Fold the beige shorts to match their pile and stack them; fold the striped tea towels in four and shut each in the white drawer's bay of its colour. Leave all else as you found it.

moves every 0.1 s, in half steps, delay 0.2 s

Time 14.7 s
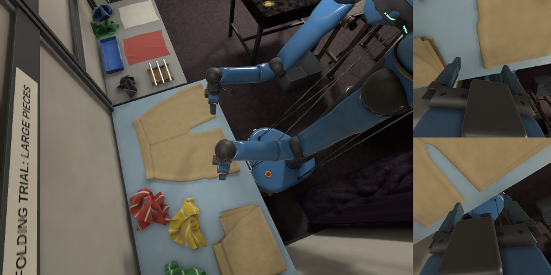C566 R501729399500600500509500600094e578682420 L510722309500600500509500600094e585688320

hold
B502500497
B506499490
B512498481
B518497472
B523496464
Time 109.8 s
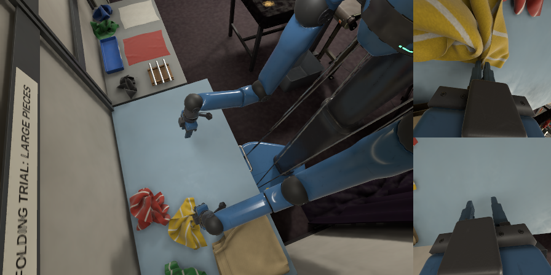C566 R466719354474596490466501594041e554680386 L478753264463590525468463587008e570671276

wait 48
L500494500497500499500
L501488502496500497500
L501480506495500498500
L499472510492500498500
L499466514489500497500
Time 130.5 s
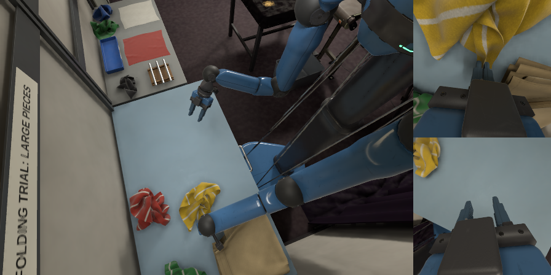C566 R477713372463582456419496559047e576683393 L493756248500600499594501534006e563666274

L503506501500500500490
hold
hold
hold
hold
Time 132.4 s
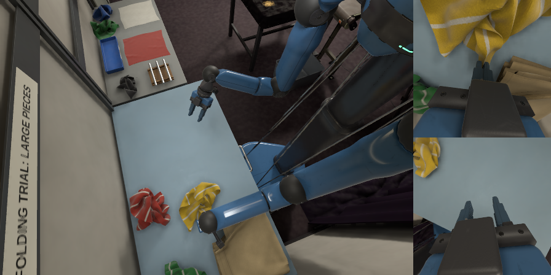C566 R477713371463582456419496559047e576683393 L493748251497600498594504534005e569671277

L497464520498500508500
L498472517498500508500
L498482513497500506500
L498490505
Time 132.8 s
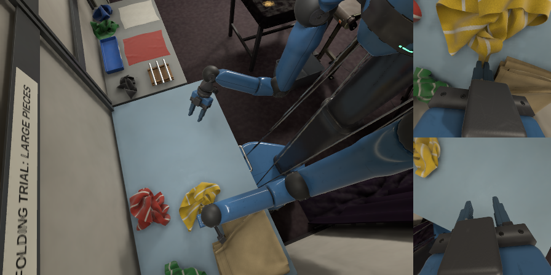C566 R477713371463582456419496559047e576683393 L492739255491599496593510534005e574674280

L501498502501500502500
L500500500
hold
hold
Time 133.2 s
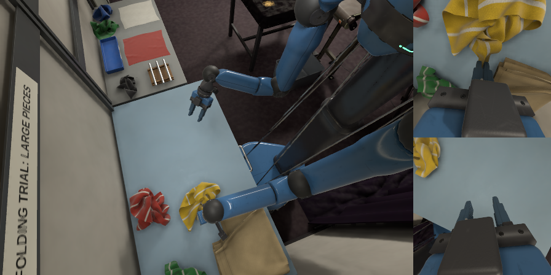C566 R477713372463582456419496559047e576683393 L492736257488599495593513534005e576675282

hold
L499496503
L497490504499500503500
L496484509498500505500
L496478514497500506500
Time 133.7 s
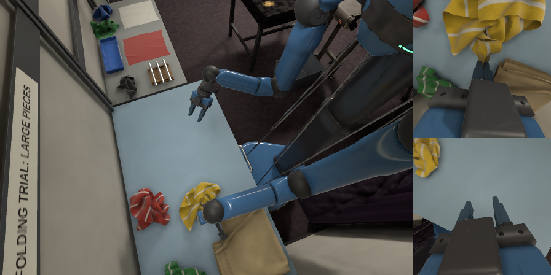C566 R477713371463582456419496559047e576683393 L492736257487599495593513534005e576675282

L496470518496500509500
L494462523497500511500
L494458526496500514500
L494452526494500515500
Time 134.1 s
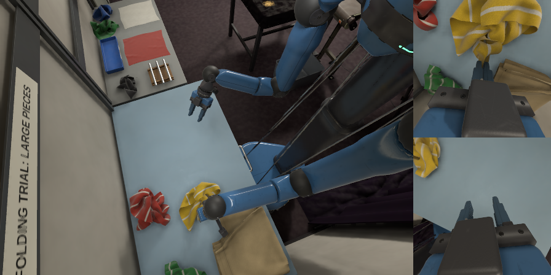C566 R477713371463582456419496559047e576683393 L491731260482598493592519534005e579676283

L495450528494500515500
L493446529495500516500
L495446528495502516500
L495444528495502516500
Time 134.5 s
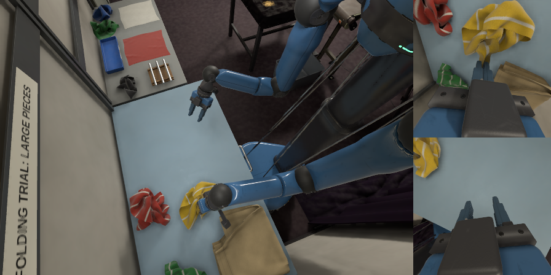C566 R477713371463582456419496559047e576683393 L489721265472595489590530533005e583678287

L496444527495500516500
L497442524495500516500
L497442524495500516500
L499442523493500517500
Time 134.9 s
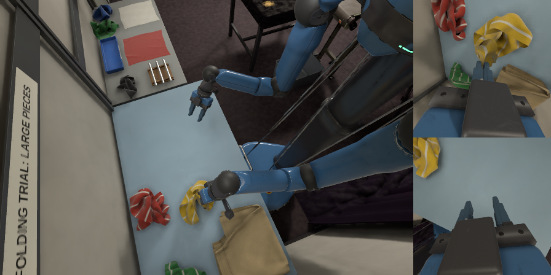C566 R477713371463582456419496559047e576683393 L488706272459590485585544530004e588679290

L501442522493500517500
L502442524495500516500
L502440524495500516500
L502440521493500517500
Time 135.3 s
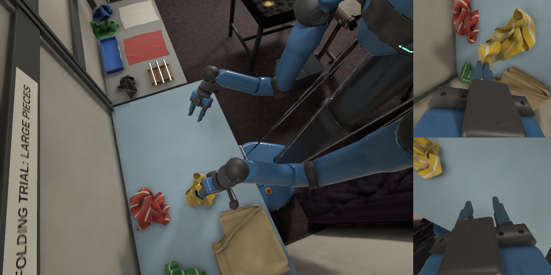C566 R477713371463582456419496559047e576683393 L488695277449584481579554528004e590680291

L504442520493500517500
L504442520495500516500
L504440520495500516500
L506438519493500517500
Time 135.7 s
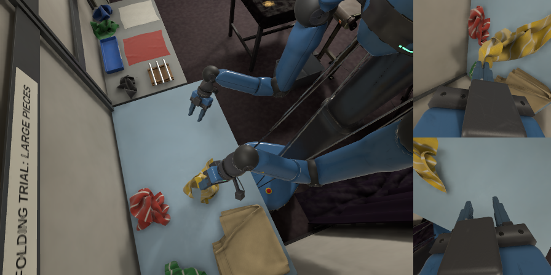C566 R477713371463582456419496559047e576683393 L489682282439576478571565526004e592680293

L506440519493500517500
L506440519495500516500
L506440519495500516500
L505442518495500516500
